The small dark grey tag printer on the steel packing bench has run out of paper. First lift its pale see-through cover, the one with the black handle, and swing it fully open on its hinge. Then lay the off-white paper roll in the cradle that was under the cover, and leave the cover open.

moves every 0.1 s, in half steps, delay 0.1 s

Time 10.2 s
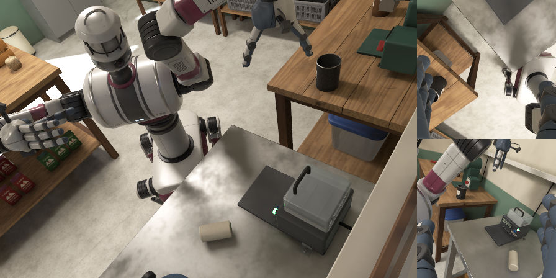C547 R379615385596507528529465411126t500425645i523574647m500574647r477574647e265640415 L517615413500600500401500490126t500576645i523426647m500426647r477426647e448594426

hold
R500502498 L500502498
Re500496502 Le498496500
R500502498e500488506 L500502498e496490502
R500502500e501482510 L500502500e492484506
Re501478512 Le491480509
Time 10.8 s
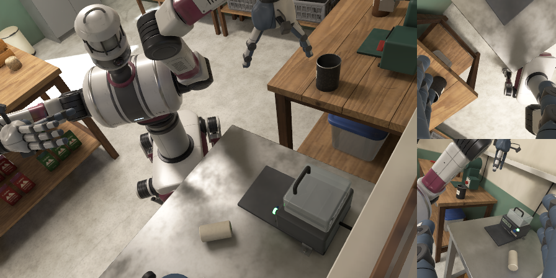C547 R379615385596507528529465411126t500425645i523574647m500574647r477574647e266637416 L517616413500600500401500490126t500576645i523426647m500426647r477426647e447593426

Re501474514 Le491476511
Re503470516 Le491474511
Re503468516 Le491472513
Re503470516 Le491472513
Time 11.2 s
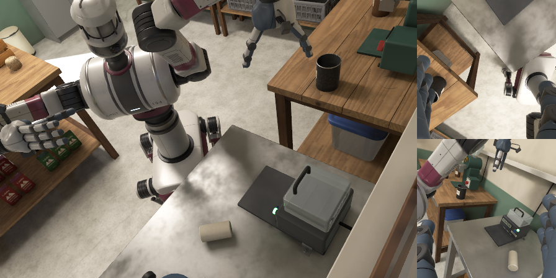C547 R379615385596507529529465411126t500425645i523574647m500574647r477574647e266631419 L517616413500600500401500490126t500576645i523426647m500426647r477426647e445587429

Re503470516 Le491472513
R500502500e503468516 L500502500e493470512
Re505466516 Le493470512
Re505466514 Le493470512
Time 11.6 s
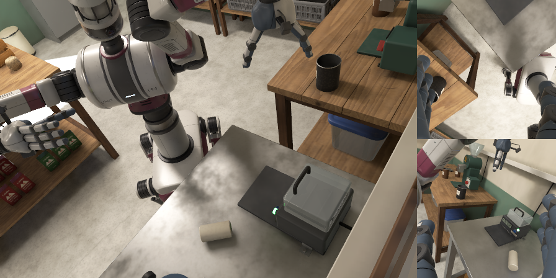C547 R379615385596507529529465411126t500425645i523574647m500574647r477574647e267624423 L517616413500600500401500490126t500576645i523426647m500426647r477426647e443581432

Re505468512 L500500500e495470510
R500500498e505474510 Le495476508
R500498500e503480508 L500498500e497480508
R500498502e502486506 L500498500e498486506
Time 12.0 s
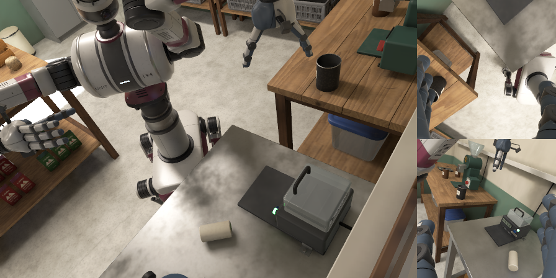C547 R379615385596507528529465411126t500425645i523574647m500574647r477574647e268619425 L517616413500600500401500490126t500576645i523426647m500426647r477426647e442575434

Re500488504 Le498490504
hold
hold
hold
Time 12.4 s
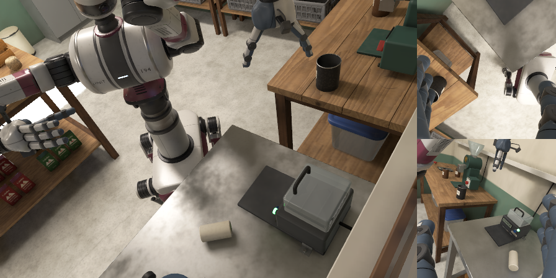C547 R379615385596507528529465411126t500425645i523574647m500574647r477574647e268618425 L517616413500600500401500490126t500576645i523426647m500426647r477426647e442574434

hold
hold
hold
L502502498
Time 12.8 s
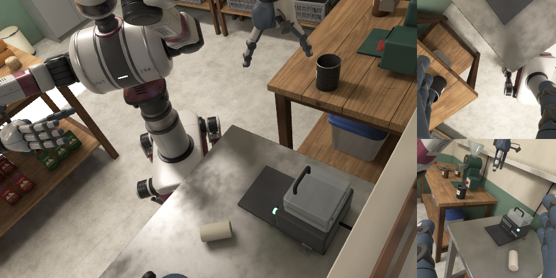C547 R379615385596507528529465411126t500425645i523574647m500574647r477574647e268617425 L517616413500600500401500490126t500576645i523426647m500426647r477426647e442574434

L508514494498504498500
L515530487496510494500e504494504
L521548479494514492500e503490510
L524562472493518490500e503488512
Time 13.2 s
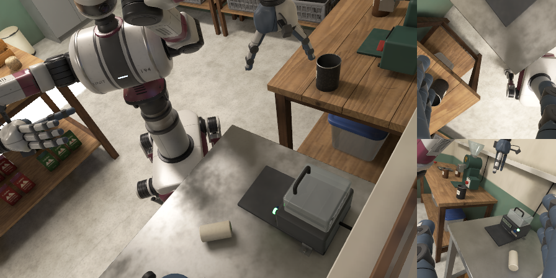C547 R379615385596507528529465411126t500425645i523574647m500574647r477574647e268617425 L519620411502600498400502494126t500576645i523426647m500426647r477426647e443573435

L524576464491522487500e505490510
L517586455489528483500e501488514
L509594449489530481500e501486516
L496594444489532479500e501484518
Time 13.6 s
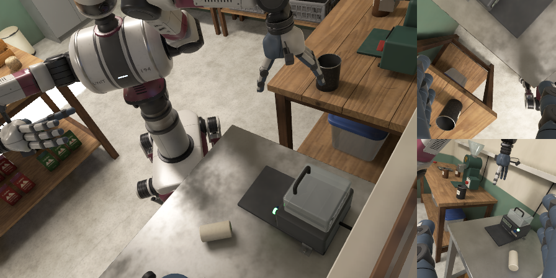C547 R379615385596507528529465411126t500425645i523574647m500574647r477574647e268617425 L524637403511599490401512512126t500576645i523426647m500426647r477426647e444571437

L482590443488534477500e499484520
R500500500 L468584442488536475500e499484520
L456574443486534475500e499482522
L449562447486534475500e499484522
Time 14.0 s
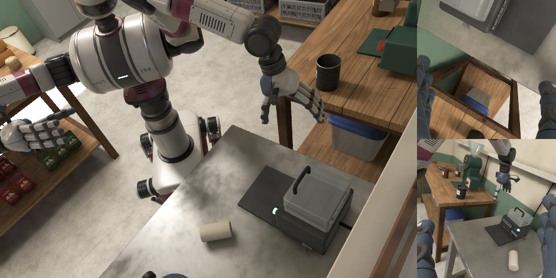C547 R379615385596507528529465411126t500425645i523574647m500574647r477574647e268617425 L520656390523595478411530534126t500576645i523426647m500426647r477426647e444568441

L443550454488532475500e499484520
L441536458488530477500
L444524466489526481500
L450516475491522485500
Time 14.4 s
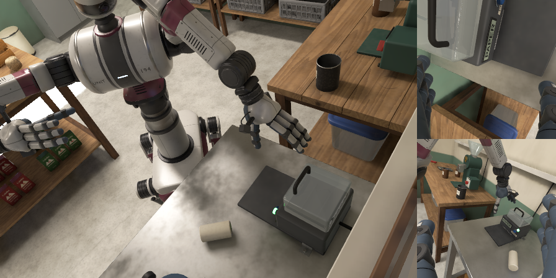C547 R379615385596507528529465411126t500425645i523574647m500574647r477574647e268617425 L508666380533587464427548549126t500576645i523426647m500426647r477426647e443565444

L461510482493516488500
L475504488495510492500
L488500495498506496500
hold
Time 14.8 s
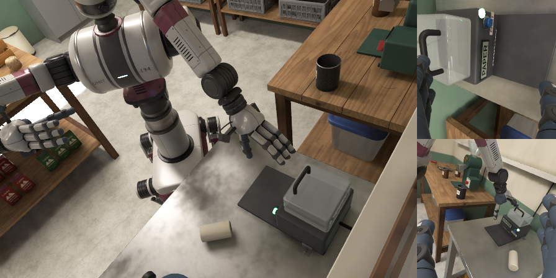C547 R379615385596507528529465411126t500425645i523574647m500574647r477574647e268617425 L500668377536583457437556554126t500576645i523426647m500426647r477426647e443564446

hold
hold
L511526481492500493500t500492500i500509500m500509500r500509500
L522548463483498483500t500488500i500512500m500512500r500512500
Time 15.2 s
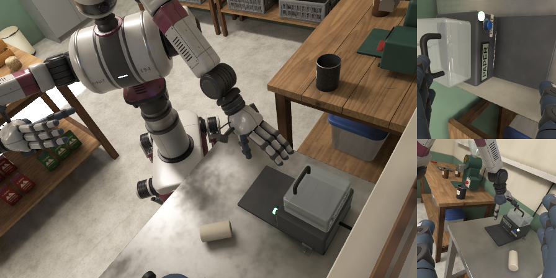C547 R379615385596507528529465411126t500425645i523574647m500574647r477574647e268617425 L501668376537582456438557554126t500575645i523426647m500426647r477426647e446565445

L533554454479498481500t500489500i500511500m500511500r500511500
L535542454481500481500t500491499i500509499m500509499r500509499
L536524462487500489500t500493500i500504500m500504500r500504500
L534506470t500497500i500499500m500499500r500499500
